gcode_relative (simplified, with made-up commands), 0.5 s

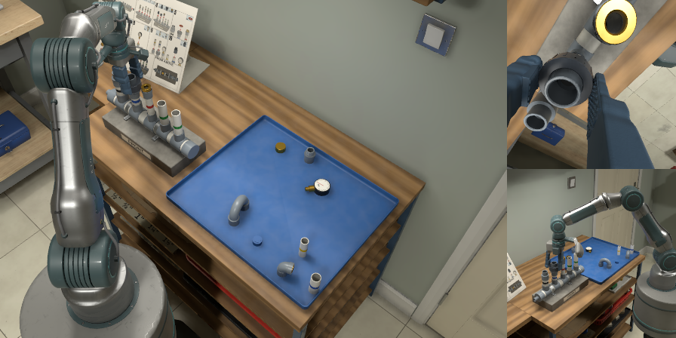R 475 396 206, 0 0 -100, -93 -36 0, 55. Base. Camera -138 -607 1209, 48 40 -78, 65 -76 1

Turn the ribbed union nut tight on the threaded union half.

G91 G1 X-0.5 Y12.7 Z0.4 A-0.1 B0.0 C-28.0 S54.4
